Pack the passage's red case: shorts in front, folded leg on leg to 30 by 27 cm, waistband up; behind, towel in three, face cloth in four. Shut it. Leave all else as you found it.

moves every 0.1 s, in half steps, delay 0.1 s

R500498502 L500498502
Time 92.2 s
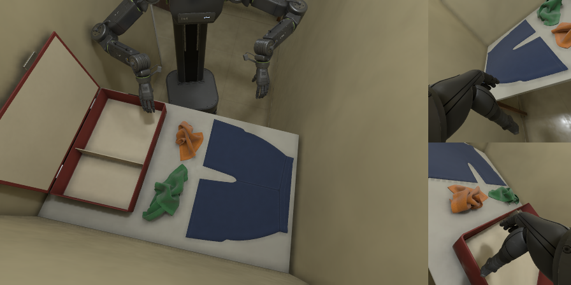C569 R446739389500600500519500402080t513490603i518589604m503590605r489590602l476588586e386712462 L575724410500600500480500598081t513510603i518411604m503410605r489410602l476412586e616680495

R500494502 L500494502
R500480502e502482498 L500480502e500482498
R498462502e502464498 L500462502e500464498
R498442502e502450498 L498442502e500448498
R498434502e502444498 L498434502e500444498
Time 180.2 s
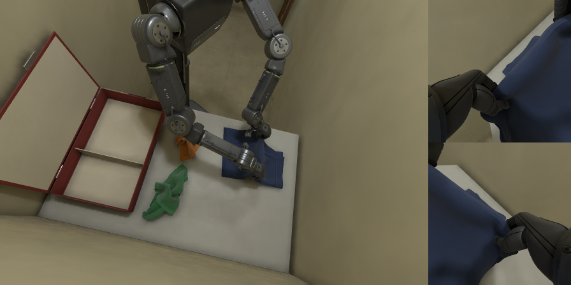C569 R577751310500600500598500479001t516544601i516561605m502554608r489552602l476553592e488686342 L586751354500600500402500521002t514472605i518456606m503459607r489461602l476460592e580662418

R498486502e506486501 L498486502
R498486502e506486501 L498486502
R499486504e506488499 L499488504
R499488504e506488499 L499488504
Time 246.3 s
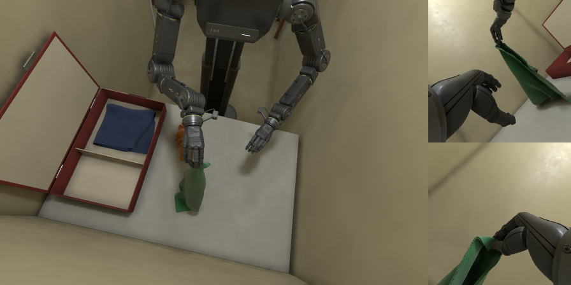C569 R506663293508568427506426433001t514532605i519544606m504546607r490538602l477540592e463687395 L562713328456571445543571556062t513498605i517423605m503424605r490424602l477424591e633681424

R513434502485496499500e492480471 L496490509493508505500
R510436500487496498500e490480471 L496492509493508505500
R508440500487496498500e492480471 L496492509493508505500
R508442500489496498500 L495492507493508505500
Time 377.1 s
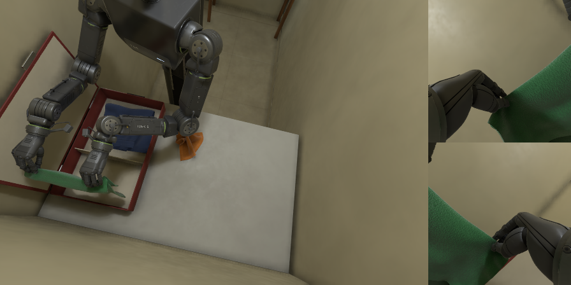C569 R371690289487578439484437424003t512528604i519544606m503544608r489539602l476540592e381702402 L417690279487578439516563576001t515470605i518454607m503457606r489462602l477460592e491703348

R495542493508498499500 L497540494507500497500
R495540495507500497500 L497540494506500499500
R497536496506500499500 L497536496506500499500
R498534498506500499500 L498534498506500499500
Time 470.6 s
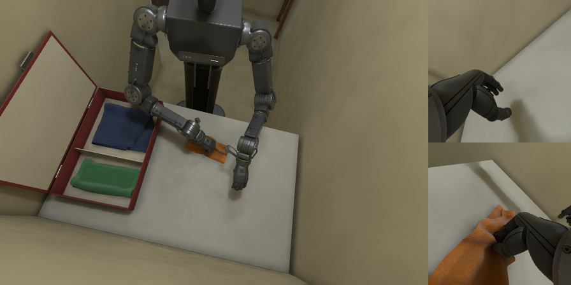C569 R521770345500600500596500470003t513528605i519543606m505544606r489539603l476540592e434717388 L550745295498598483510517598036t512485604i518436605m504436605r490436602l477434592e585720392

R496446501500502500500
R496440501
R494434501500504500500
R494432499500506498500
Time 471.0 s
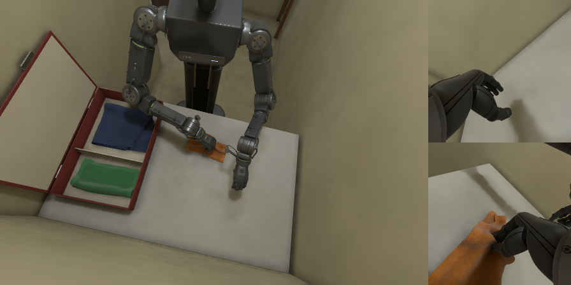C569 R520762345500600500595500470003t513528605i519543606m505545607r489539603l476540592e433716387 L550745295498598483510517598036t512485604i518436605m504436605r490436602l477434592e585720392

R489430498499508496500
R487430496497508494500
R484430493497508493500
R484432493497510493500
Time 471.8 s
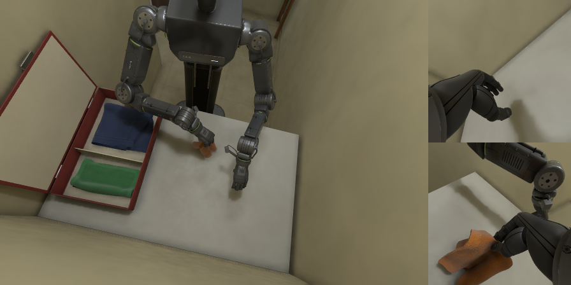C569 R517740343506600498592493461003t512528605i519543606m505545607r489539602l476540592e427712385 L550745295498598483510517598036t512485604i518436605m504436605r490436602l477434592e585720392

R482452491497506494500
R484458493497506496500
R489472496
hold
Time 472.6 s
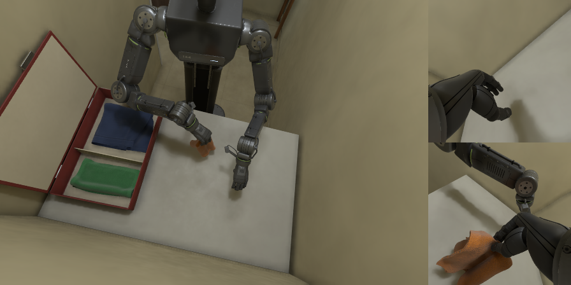C569 R513730341509600496590490457003t512528605i519543606m505545607r489539602l476540592e424709383 L550745295498598483510517598036t512485604i518436605m504436605r490436602l477434592e585720392

hold
hold
hold
hold
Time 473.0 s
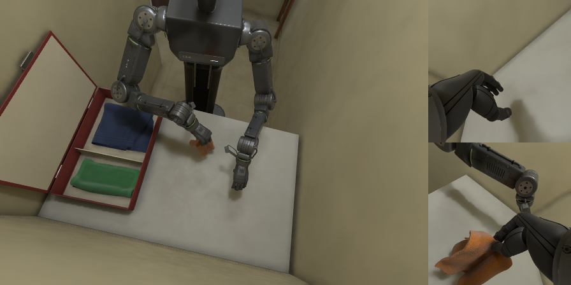C569 R513730341509600496590490457003t512528605i519543606m505545607r489539602l476540592e424709383 L550745295498598483510517598036t512485604i518436605m504436605r490436602l477434592e585720392

hold
hold
hold
hold
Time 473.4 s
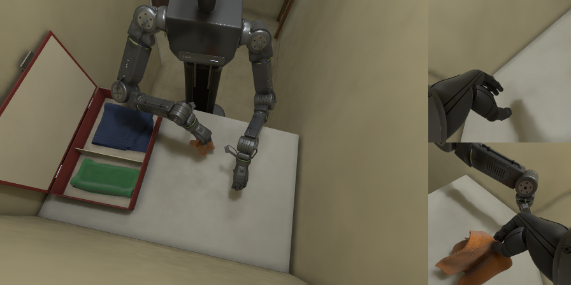C569 R513730341509600496590490457003t512528605i519543606m505545607r489539602l476540592e424709383 L550745295498598483510517598036t512485604i518436605m504436605r490436602l477434592e585720392

hold
hold
hold
hold
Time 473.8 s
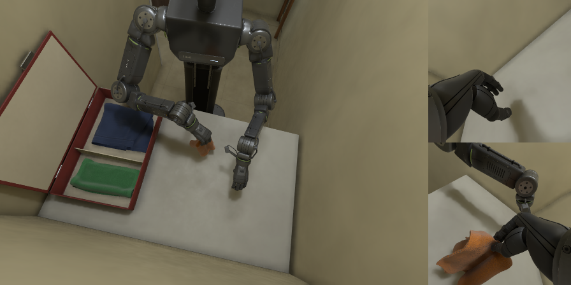C569 R513730341509600496590490457003t512528605i519543606m505545607r489539602l476540592e424709383 L550745295498598483510517598036t512485604i518436605m504436605r490436602l477434592e585720392

R487492496497506496500
R476486492497512494500
R465480486494518491500
R458476484492524489500
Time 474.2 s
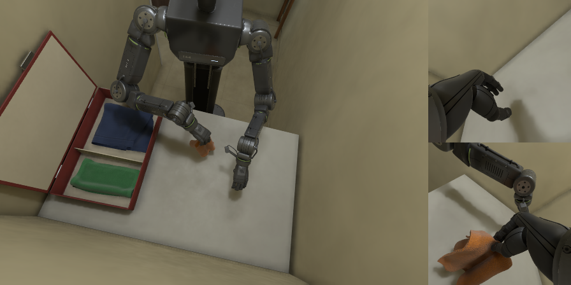C569 R513730340509599495589489455003t512528605i519543606m505545607r489539602l476540592e422709384 L550745295498598483510517598036t512485604i518436605m504436605r490436602l477434592e585720392

R450472481490528488500
R445468478488530488500
R443468476487532486500
R440466475487534486500
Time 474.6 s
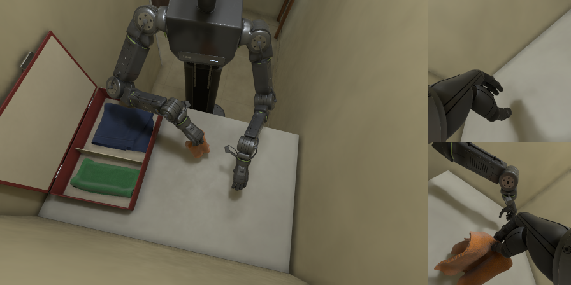C569 R505725336515598488580481443002t512529605i519543606m505545607r489539602l476540592e417709389 L550745295498598483510517598036t512485604i518436605m504436605r490436602l477434592e585720392

R440466475487534486500
R443466476487532486500
R445470478487530486500
R449472479490528488500
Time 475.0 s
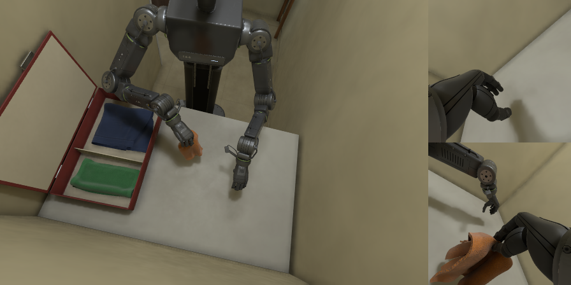C569 R496720332519596479568472432002t511529605i519543606m506545607r489539602l476540592e411710395 L550745295498598483510517598036t512485604i518436605m504436605r490436602l477434592e585720392

R456474482490526490500
R462478485492522491500
R476486490495516495500
R487492494
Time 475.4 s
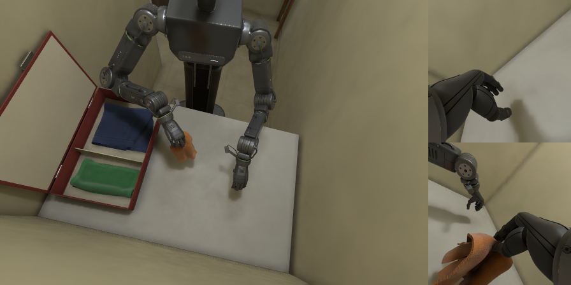C569 R488716328522593470553463424002t511529604i519543606m506546607r489539602l476540592e408710400 L550745295498598483510517598036t512485604i518436605m504436605r490436602l477434592e585720392

hold
hold
R500498502
hold
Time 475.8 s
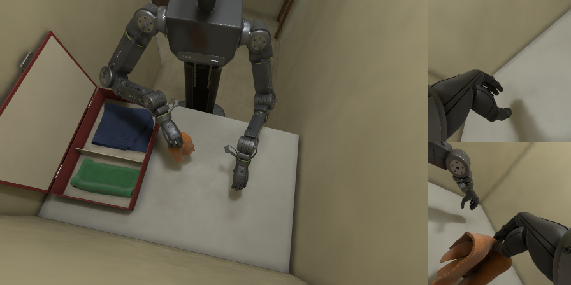C569 R486715327521592468550461422002t511529604i519543606m506546607r489539602l476540592e408710401 L550745295498598483510517598036t512485604i518436605m504436605r490436602l477434592e585720392

hold
hold
Re521522512
R500498502e548546526
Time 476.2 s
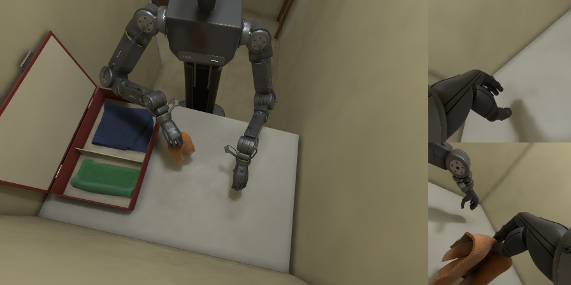C569 R486715327521592468550461422002t511529604i519543606m506546607r489539602l476540592e408710401 L550745295498598483510517598036t512485604i518436605m504436605r490436602l477434592e585720392

Re574566537
R500498502498500500500e591570542
Re599566540
R498500502e577546530
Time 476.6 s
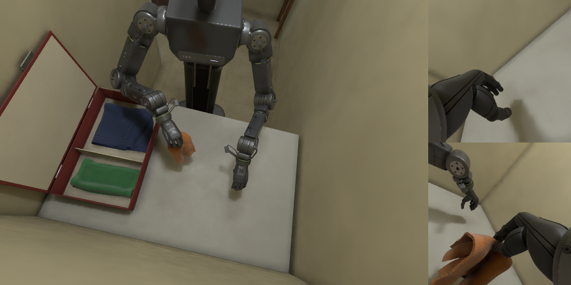C569 R486714327522592468550461423002t511529604i519543606m506546607r489539602l476540592e417719405 L550745295498598483510517598036t512485604i518436605m504436605r490436602l477434592e585720392

Re546526518
hold
hold
hold
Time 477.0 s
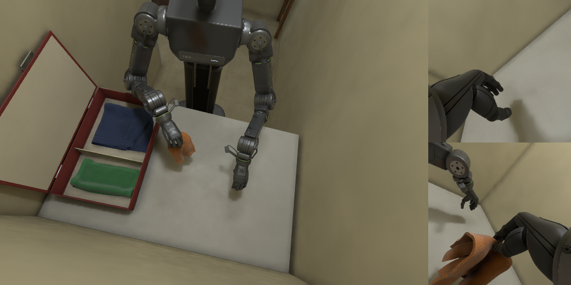C569 R486715327522592467550461423002t511529604i519543606m506546607r489539602l476540592e427724409 L550745295498598483510517598036t512485604i518436605m504436605r490436602l477434592e585720392

hold
hold
hold
hold
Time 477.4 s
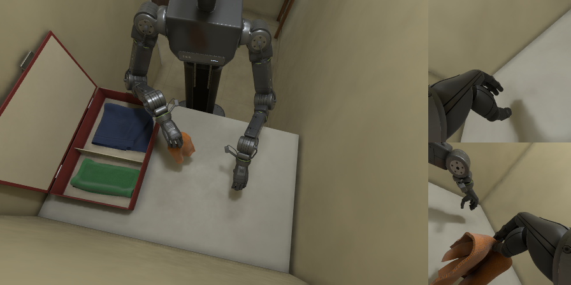C569 R486715327521592467550461423002t511529604i519543606m506546607r489539602l476540592e427724409 L550745295498598483510517598036t512485604i518436605m504436605r490436602l477434592e585720392

hold
R487496498500506500500
R475494495500510498500
R462492491500516498500
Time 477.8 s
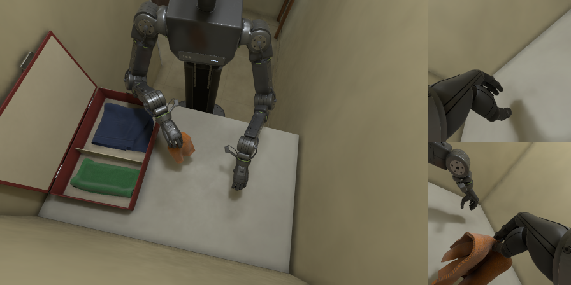C569 R486714327521592467550461422002t511529604i519543606m506546607r489539602l476540592e427724409 L550745295498598483510517598036t512485604i518436605m504436605r490436602l477434592e585720392

R453492491498518500500
R447492488498520500500
R445492488498522500500
R439492487498524500500
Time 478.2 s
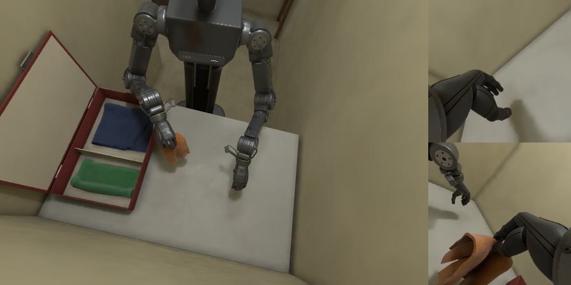C569 R479713325518592465542460419002t510529604i519543606m506546607r489539602l476540592e426724411 L550745295498598483510517598036t512485604i518436605m504436605r490436602l477434592e585720392

R435494490498526500500
R431494491498528500500
R427494491498530498500
R424496496498530498500
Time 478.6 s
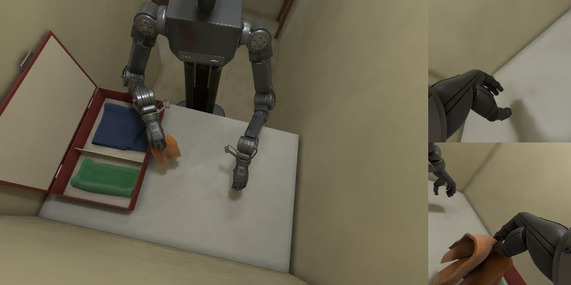C569 R468712323514591462530460414002t510530604i519542606m506546607r489539603l476540592e424724413 L550745295498598483510517598036t512485604i518436605m504436605r490436602l477434592e585720392

R420496499498532500500
R419498503498532500500
R418498507498532500500
R415500512498530500500
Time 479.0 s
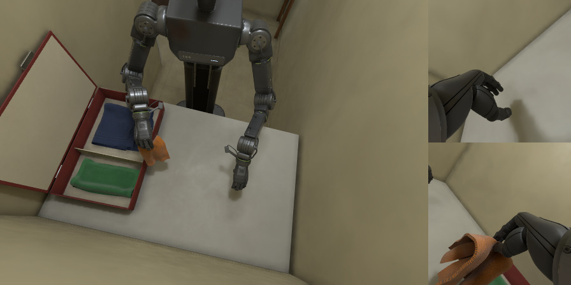C569 R456712322507591459515459410002t509530604i519542606m506546607r489539603l476540592e422724417 L550745295498598483510517598036t512485604i518436605m504436605r490436602l477434592e585720392

R412500517498526500500
R408504520498522502500
R404506522498520502500
R404510522500520502500
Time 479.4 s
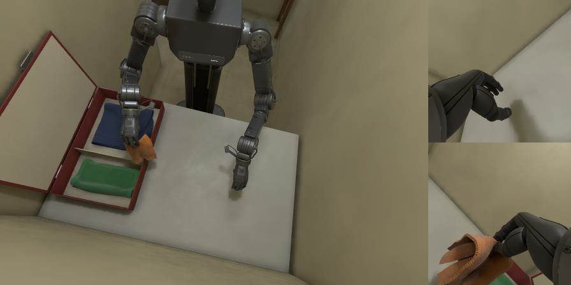C569 R441712324501591458501458409001t509530604i519542606m506546607r489539603l476540592e419724423 L550745295498598483510517598036t512485604i518436605m504436605r490436602l477434592e585720392

R406512522500520500500
R412514521500518500500
R418516520500518500500
R428518518500516502500
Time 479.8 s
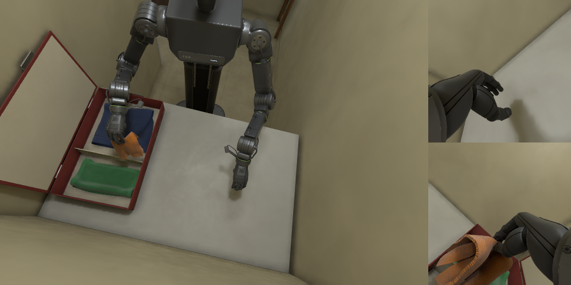C569 R426714327497591458492458410001t508530604i519542606m506546607r489539603l476540592e415722431 L549745295498598483510517598036t512485604i518436605m504436605r490436602l477434592e585720392

R436522514502514502500
R443528509504510501500
R450536503
R455542496506504499500
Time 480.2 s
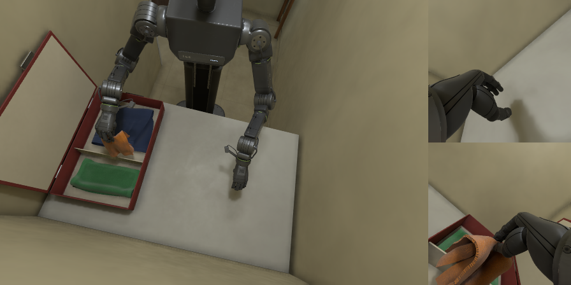C569 R414718330493591459485459410001t508530604i519542605m506546607r489539603l476540592e414721436 L549745295498598483510517598036t512485604i518436605m504436605r490436602l477434592e585720392

R460546493
R468548492506502499500
R472544493
R483532495
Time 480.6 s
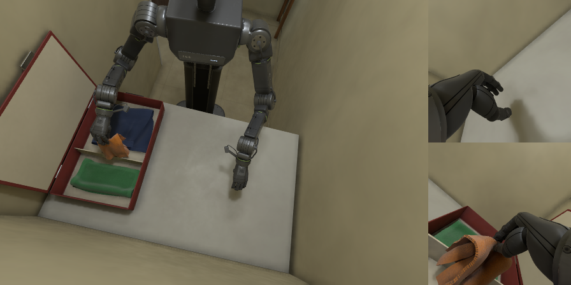C569 R407725329493592462483461409001t508530604i519542605m506546607r489539603l476540592e412720437 L549745295498598483510517598036t512485604i518436605m504436605r490436602l477434592e585720392

R492516500502502500500
hold
R500500502
hold
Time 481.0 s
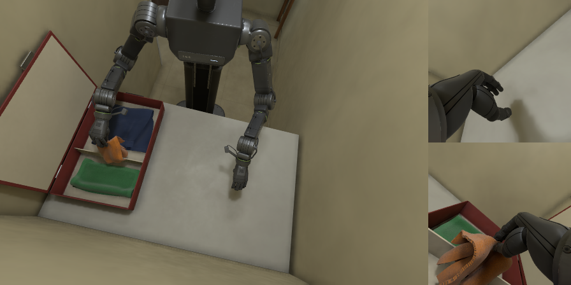C569 R405730328493593463482463409001t508530604i519542605m506546607r489539603l476540592e412720437 L549745295498598483510517598036t512485604i518436605m504436605r490436602l477434592e585720392

hold
hold
hold
hold
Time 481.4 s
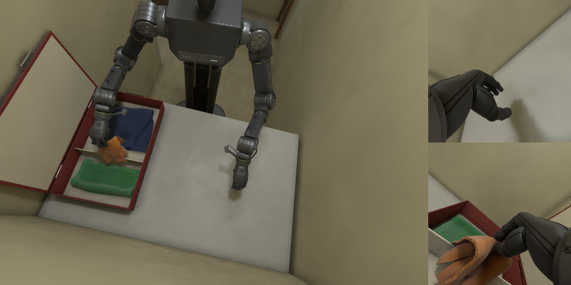C569 R405730328493593463482463409001t508530604i519542605m506546607r489539603l476540592e413720437 L549745295498598483510517598036t512485604i518436605m504436605r490436602l477434592e585720392

hold
hold
hold
hold
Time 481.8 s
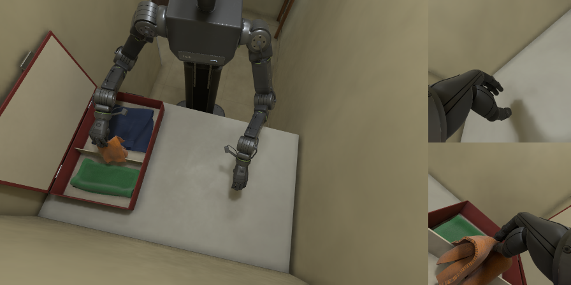C569 R405730328493593463482463409001t508530604i519542605m506546607r489539603l476540592e413720437 L549745295498598483510517598036t512485604i518436605m504436605r490436602l477434592e585720392

hold
hold
hold
R501486504
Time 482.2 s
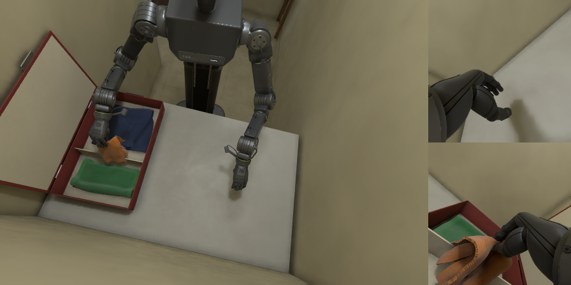C569 R405730328493593463482463409001t508530604i518542605m506546607r489539603l476540592e413720437 L549745295498598483510517598036t512485604i518436605m504436605r490436602l477434592e585720392

R503472506
R503462507
R504460511
R503466516500500502500
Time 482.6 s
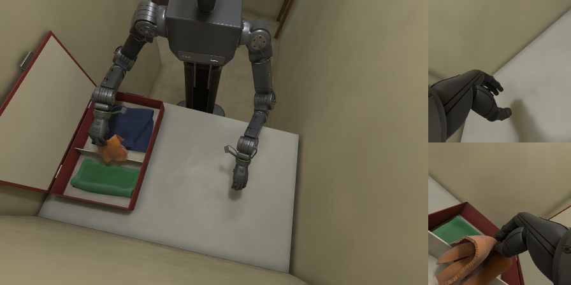C569 R405727328493593463482463409001t508530604i518542605m506546607r489539603l476540592e412719437 L549745295498598483510517598036t512485604i518436605m504436605r490436602l477434592e585720392

R506474521
R508486533
R511496545504500499500
R509504545506500499500
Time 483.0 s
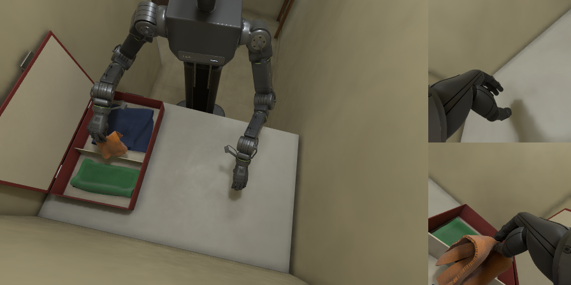C569 R406722331493593464482463409001t508530604i518542605m506546607r489539603l476540592e411718438 L549745295498598483510517598036t512485604i518436605m504436605r490436602l477434592e585720392

R507512539508500499500
R505526526508500499500
R505540513508500499500
R503550506508500499500
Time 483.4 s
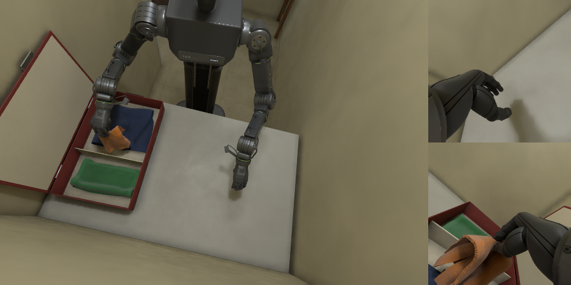C569 R407724338493594467482466408001t508530604i518542605m506546607r489539603l476540592e411718444 L549744295498598483510517598036t512485604i518436605m504436605r490436602l477434592e585720392

R500554500508500499500
R498550490506500499500
R496546478
R493538465504500499500
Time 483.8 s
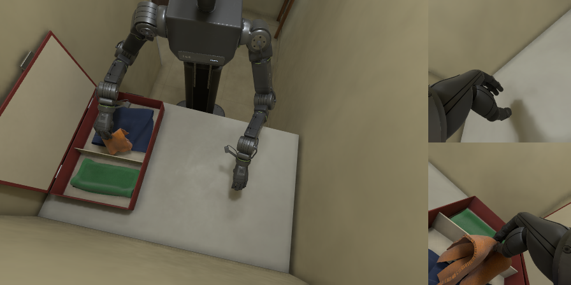C569 R407733338494595471482470406001t508530604i518542605m506546607r489539603l476540592e413719445 L549745295498598483510517598036t512485604i518436605m504436605r490436602l477434592e585720392

R491534455
R491528451
R491526451502500500500
R491522455
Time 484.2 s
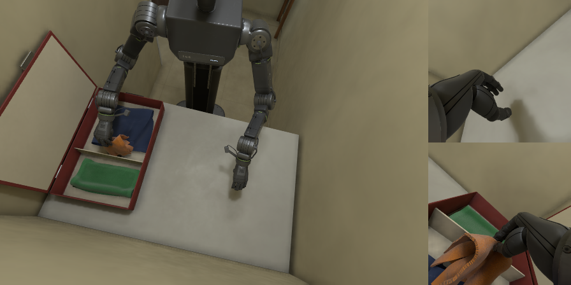C569 R406739331495596473482472406001t508530604i518542605m506546607r489539603l476540592e413720438 L549745295499598483510517598036t512485604i518436605m504436605r490436602l477434592e585720392

R490520459502500500500
R493518461502500500500
R493516463504500499500
R493514465
